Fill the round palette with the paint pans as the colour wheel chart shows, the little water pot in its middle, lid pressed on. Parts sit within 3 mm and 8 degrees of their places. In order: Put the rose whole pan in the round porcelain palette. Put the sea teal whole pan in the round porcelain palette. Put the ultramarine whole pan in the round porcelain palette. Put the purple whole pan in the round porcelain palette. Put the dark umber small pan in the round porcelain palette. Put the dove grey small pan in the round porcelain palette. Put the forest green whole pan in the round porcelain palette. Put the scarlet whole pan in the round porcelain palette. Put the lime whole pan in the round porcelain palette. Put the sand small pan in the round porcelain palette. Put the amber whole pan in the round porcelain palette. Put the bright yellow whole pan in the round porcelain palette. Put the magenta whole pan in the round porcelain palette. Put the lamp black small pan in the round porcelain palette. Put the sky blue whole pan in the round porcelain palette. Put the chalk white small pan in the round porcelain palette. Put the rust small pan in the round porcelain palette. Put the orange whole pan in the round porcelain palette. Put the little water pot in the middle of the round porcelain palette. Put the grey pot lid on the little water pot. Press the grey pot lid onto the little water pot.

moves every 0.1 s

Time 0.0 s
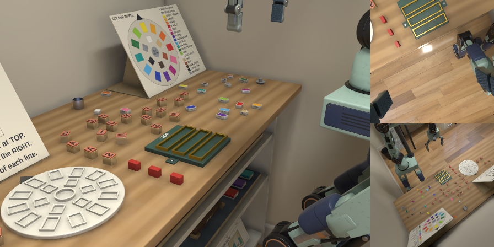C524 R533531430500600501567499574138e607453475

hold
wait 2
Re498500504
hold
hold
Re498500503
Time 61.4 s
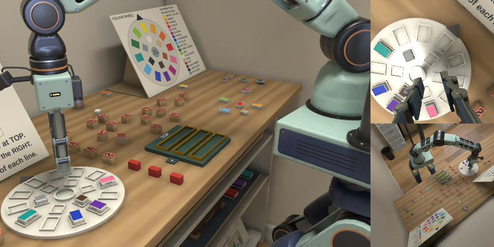C524 R441593414499600500461500592033e514487445

R529499548500509499500
R529500548500509499500
R530500548500508499500
R530500547500508499500
R529500547501509499500
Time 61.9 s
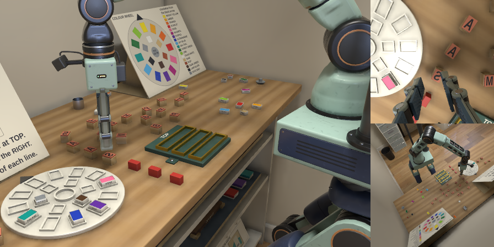C524 R457593440500600499476500597033e528474457

R530500548501509499500
R530499547500509499500
R530500549500509499500
R530500549500509499500
R529500547500509499500
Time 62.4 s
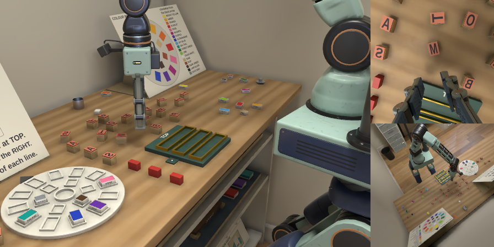C524 R473593466500600499494501600033e541466465

R530500548501509500500
R529500548501509500500
R529500547500509499500
R529500547500509499500
R530500549501509500500
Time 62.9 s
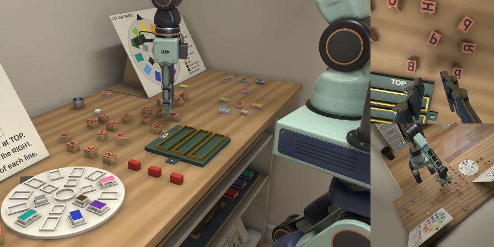C524 R490593492500600499511501599033e551463472

R530500548501508500500
R530500547500508499500
R530500547500509499500
R530500547501509500500
R530500548501509500500
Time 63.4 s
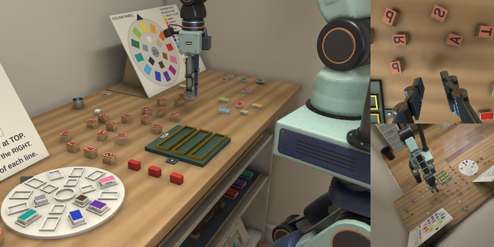C524 R506593518500600499527501596033e558463480

R530500549501509499500
R529500547500509499500
R530500548500509500500
R530501548501509500500
R530500547501509500500
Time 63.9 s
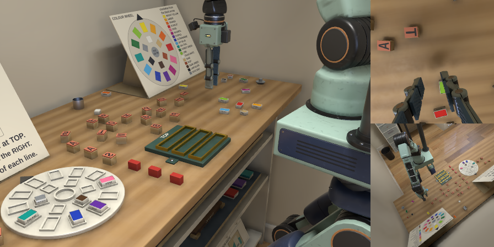C524 R523593545500600499544501590033e563467490

R529500547501509500500
R530500548501509500500
R530500548501509500500
R530500547501509500500
R530501548500509500500
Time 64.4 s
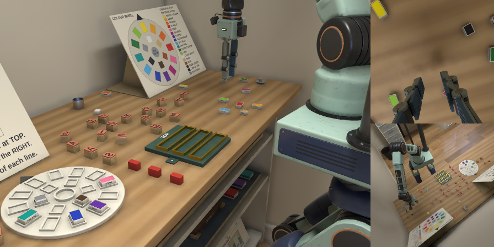C524 R539593571500600500559501581033e567475503

R529502547500508500500
R530504548501509499500
R528510544501509500500
R524517538501508500500
R516524525501505500500
